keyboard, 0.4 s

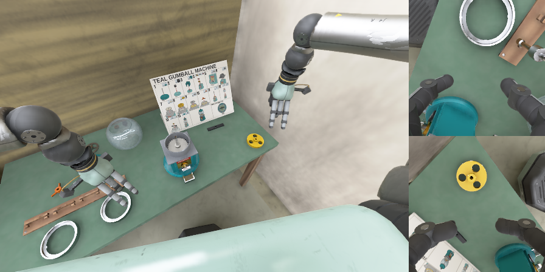R 296 464 490, -1 100 1, -10 0 -100, 40, tips 0 -30 129, 23 103 129, 0 27 131, -23 102 130. L -331 538 198, 0 100 0, -83 0 56, 55, tips 0 38 145, 23 -103 129, 0 -35 146, -23 -102 129. Base. Camera 727, 0 80 60, 100 0 0

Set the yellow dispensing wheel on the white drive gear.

R> d14 f88 w5 e15 x1
